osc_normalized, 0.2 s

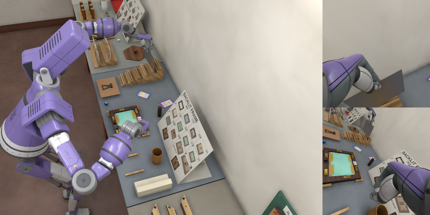R 460 -217 184, 7 7 -100, 70 71 9, 5, tips 15 32 125, 16 61 125, 6 43 74, -10 40 66. L 684 394 238, 18 -24 -95, -98 -2 -19, 0, tips 14 -39 124, 18 -51 126, 4 -51 124, -12 -49 121. Base. Camera 218 -1109 1388, 24 64 -73, 95 -31 4

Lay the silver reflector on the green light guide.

[0.000, 0.000, 0.000, 0.000, 0.000, 0.000, 0.91, 0.000, 0.000, 0.000, 0.000, 0.000, 0.000, 0.000, 0.000, 0.000, 0.000, 0.000, 0.000, -0.140, -0.166, 0.023, 0.089, -0.088, 0.010, 1.00, 0.000, 0.000, 0.000, 0.000, 0.000, 0.000, 0.000, 0.000, 0.000, 0.000, 0.000, 0.000, 0.000, 0.000, 0.000]
